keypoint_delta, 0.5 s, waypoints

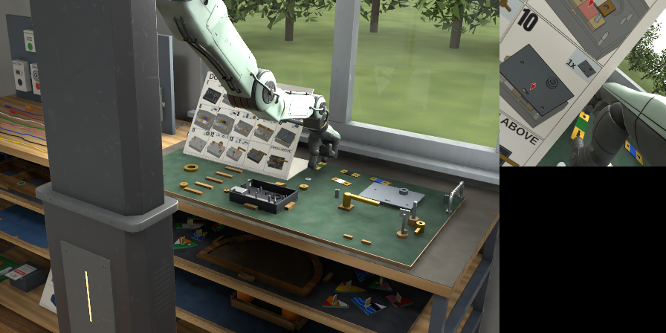R 235 698 1776, 0 100 0, 54 0 84, 35, tips 21 19 134, 21 93 135, 8 54 76, -13 52 67. Base. Camera 735, 0 37 93, 100 -1 0

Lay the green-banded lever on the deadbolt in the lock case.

R482472477503499516496499483t500514497i502487496m500500500r500500500 B500500500
